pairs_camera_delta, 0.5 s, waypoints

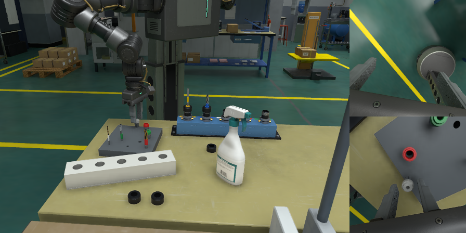R -152 5 1093, 0 92 40, -44 36 -82, 34. L 648 -542 1422, 0 92 39, -79 24 -56, 110. Base. Camera 503, 0 -92 -39

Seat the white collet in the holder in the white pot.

R: position x=+0 y=+6 z=+2 rotation rx=-0.1 ry=+0.0 rz=-0.1 grip=-23 | L: position x=+0 y=-1 z=+0 | base forward=+0 left=+0 turn_left=+0.1
